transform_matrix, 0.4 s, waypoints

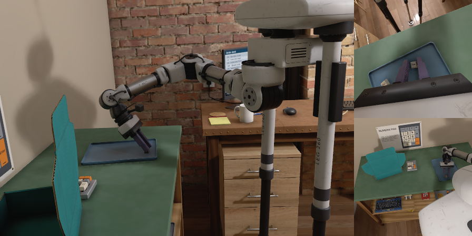R 584 -235 28, -51 27 -82, 47 88 -1, 22. Base. Camera 832 965 475, -29 -92 -27, -95 31 -5
matrix: -0.721 0.468 -0.511 0.584 0.385 0.884 0.265 -0.235 0.576 -0.006 -0.818 0.028; gripper: 0.022
base: 0.000 0.000 0.000

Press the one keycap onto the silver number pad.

matrix: -0.717 0.468 -0.516 0.583 0.382 0.884 0.269 -0.235 0.582 -0.004 -0.813 0.028; gripper: 0.000
base: -0.001 0.000 0.000
